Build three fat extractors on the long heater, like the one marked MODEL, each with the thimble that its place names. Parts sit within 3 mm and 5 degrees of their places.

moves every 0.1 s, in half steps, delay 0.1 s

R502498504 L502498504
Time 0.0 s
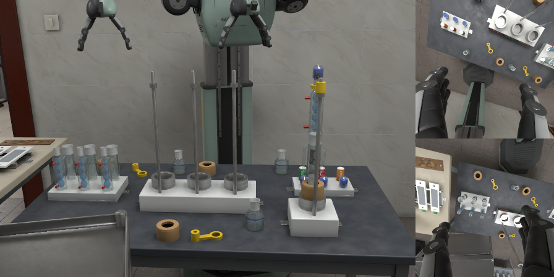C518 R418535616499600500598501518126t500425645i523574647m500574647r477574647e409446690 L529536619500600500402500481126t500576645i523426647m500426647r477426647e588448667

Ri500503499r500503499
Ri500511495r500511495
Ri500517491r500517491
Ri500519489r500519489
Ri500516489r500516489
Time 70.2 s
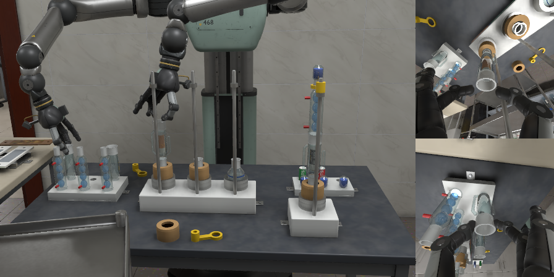C518 R381616606533594504493499600027t500477644i523586642m500522645r477579644e374509666 L463585571477596482563501423034t500527628i523406636m500475630r477405636e551495592

Lt500500501i500493495r500494495
hold
L503496502r500498498
R502492501 L503488502
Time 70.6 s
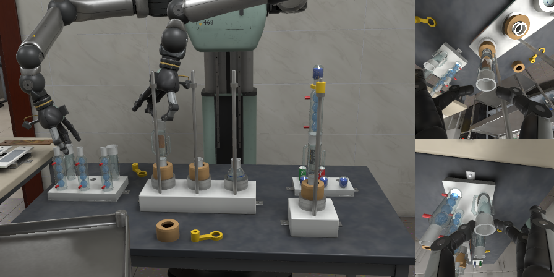C518 R381616606533594504493499600027t500477644i523586642m500522645r477579644e374509666 L463585571477596482563501423035t500527629i523398629m500475630r477398630e551495592

R502484501 L503478502e498480503
R503470502 L509468504e503476502
R506456502 L520466509
R517440497500502500500e499480509 L540482513
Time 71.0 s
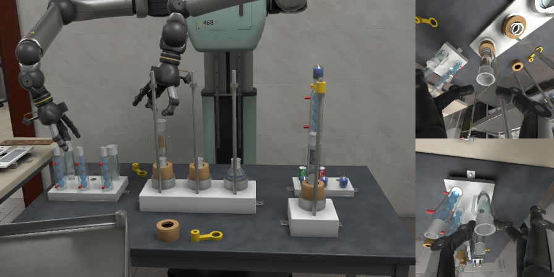C518 R381612606533594503493499600027t500477644i523586642m500522646r477579644e373508667 L464580571477596482563501423035t500527629i523398629m500475630r477398629e551491592

R532430493e498478506 L559502516
R549422485500506500500e497480508 L579520520501500498500
R561422481500508500500 L590532525
R570420480500512500500 L597538528501500498500
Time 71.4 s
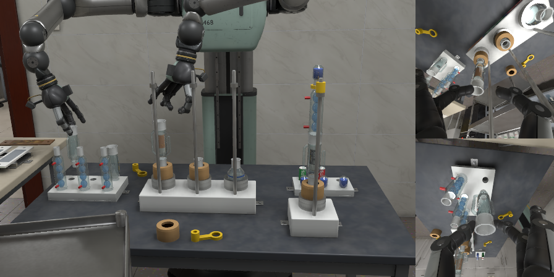C518 R389597603533594502496499600027t500477644i523586642m500522646r477579644e372504671 L478581575478596482563500423035t500527629i523398629m500475630r477398629e563490590

R571422481500516500500 L597538528502500497500
R574422480501520498500 L597538528
R574422480501522498500 L597540528502500497500e575516503
R574424480500524500500 L597538525502500497500e575514507
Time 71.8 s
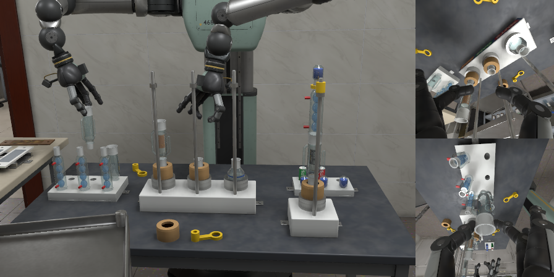C518 R404581598533594498510499600027t500477644i523586642m500522646r477579644e372501672 L499590581479596483563500423035t500527629i523398629m500475630r477398629e581495589

R572424479500524500500 L598538523502500497500e577518511
R575422479500524500500 L598540523502500497500e581520516
R576420477501526498500e508472467 L601542523
R575424479501526498500e511458466 L599542522504500498500
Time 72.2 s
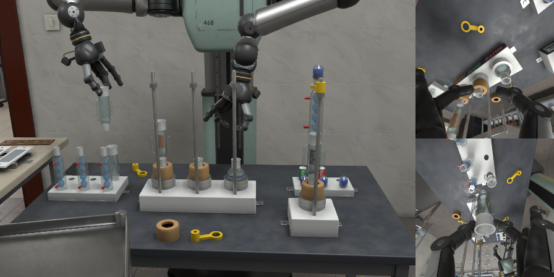C518 R420564593532594491528500596027t500477644i523586642m500522646r477579644e373498669 L520599586481597485563500423035t500527629i523398629m500475630r477398629e598498591

R575424479500524500500e514444466 L597540521
R577424480500526500500e519436465 L599544519502500497500
R577424480500526500500e526424465 L597542518
R577426480500526500500e531428461 L598542516502500497500
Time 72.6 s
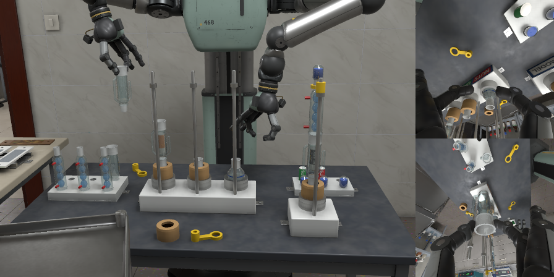C518 R436548587529594485546500589027t500477644i523586642m500522646r477579644e376487662 L541609590483598487563500423035t500527629i523398629m500475630r477398629e617503599

R578428478500524500500e537434457 L598542516
R582434476499524497500e545432456 L595542514501500498500
R586440474498526499500e552432453 L592544514
R590452474500526500500e556442446 L579544513499500497500
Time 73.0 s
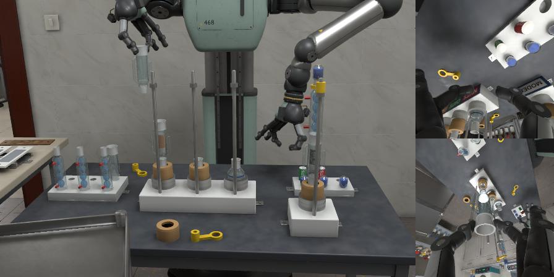C518 R453533581526594479562500578027t500477644i523586642m500522646r477579644e384471653 L562618594484598488563501423035t500527629i523398629m500475630r477398629e634507611

R589466476500524500500e559454441 L563540511e541532550
R583484474500522500500e558466443 L542538507
R579504476499522497500e558478443 L523538506500498500500
R568530479499522497500 L506528502
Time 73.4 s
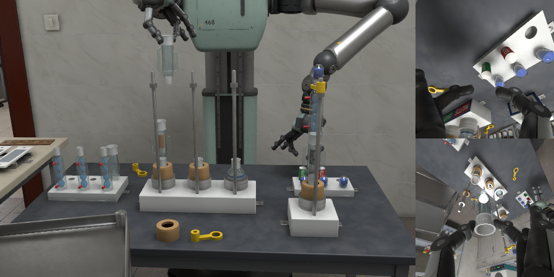C518 R472527575521594475575500566027t500477644i523586642m500522646r477579644e397460641 L574628596485598488563500423035t500527629i523398629m500475630r477398629e644513622

R558552482498522499500 L499516502
R548572487498520499500 L497506501
R541586489498520499500 L499502502
R529594493498520499500e534534450
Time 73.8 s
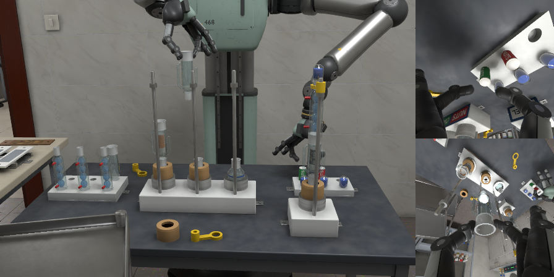C518 R485540571517594472585500552027t500477644i523586642m500522646r477579644e408461629 L575631596485598488564500423035t500527629i523398629m500475630r477398629e643515622

R519592496498518499500e528540456
R513590499500514500500e519554458
R507584500500510500500
R503574499498506499500
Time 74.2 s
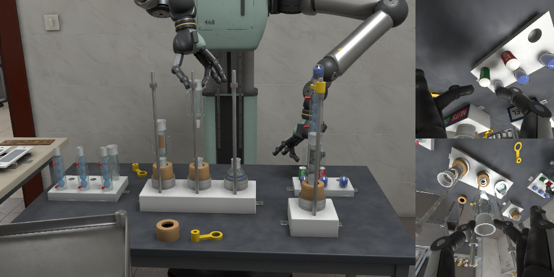C518 R490561569513594470591500542027t500477644i523586642m500522646r477579644e414470619 L575631596485598488564500423035t500527629i523398629m500475630r477398629e643515622

R500562500498504499500
R501548503
R499540504
R498530503
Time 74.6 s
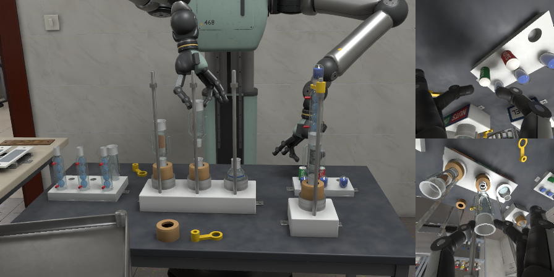C518 R490574569513594469592500539027t500477644i523586642m500522646r477579644e416479614 L575631596485598488564500423035t500527629i523398629m500475630r477398629e643515622

R499520502
R499512502
R499506502
R498502503
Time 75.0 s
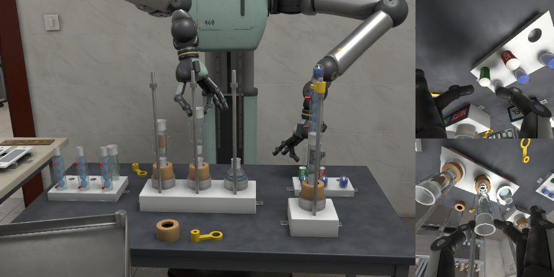C518 R490578569513594469592500539027t500477644i523586642m500522646r477579644e416482613 L575631596485598488564500423035t500527629i523398629m500475630r477398629e643515622

R498500503
hold
hold
hold
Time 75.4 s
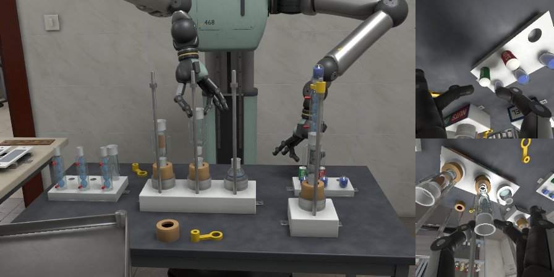C518 R490579569513594469592500539027t500477644i523586642m500522646r477579644e416482613 L575631596485598488564500423035t500527629i523398629m500475630r477398629e643515622

hold
R497498505 L496498502
hold
R496498502 L496498502
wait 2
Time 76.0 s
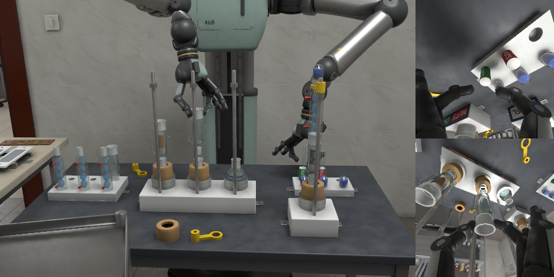C518 R490579569513594469592500539027t500477644i523586642m500522646r477579644e416482613 L574631596485598488564500423035t500527629i523398629m500475630r477398629e643515621

hold
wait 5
R499504502500504500500e504496498 L499510502
R499512502501506498500 L499522502
R499514502501506498500 L499528502
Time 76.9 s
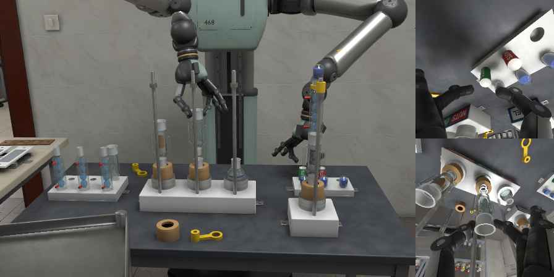C518 R489580569512594469593500538027t500477644i523586642m500522646r477579644e416482613 L574633596486598488564500423035t500527629i523398629m500475630r477398629e643516621

R497514501500506500500 L499526502
R496516502 L499516502
R498518503 L499508502
R499510504 L499502502
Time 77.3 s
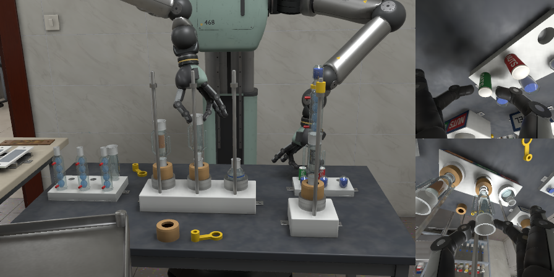C518 R489584569512594469594500535027t500477644i523586642m500522646r477579644e417484612 L574638595486598488564500423035t500527629i523398629m500475630r477398629e641518620

hold
hold
R499504502 Lt500498500m500501500
R499510502t500521492m500470487 Lt500495500m500505500
R498512503t500507498m500489497 Lt500491500m500508500
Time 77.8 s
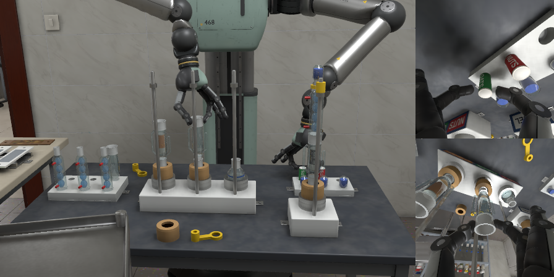C518 R489585569512594469594500535027t500477644i523586642m500522646r477579644e417486612 L574638595486598488564500423034t500527629i523398629m500475630r477398629e641519620

R498510503t500499500m500499500 Lt500499499m500502499
Rm500500499 Lt500494497i500503502m500509496r500502502
R499500502t500499500m500500499 Lt500501500i500500499m500502501r500499500
Lt500498501i500499499m500503502
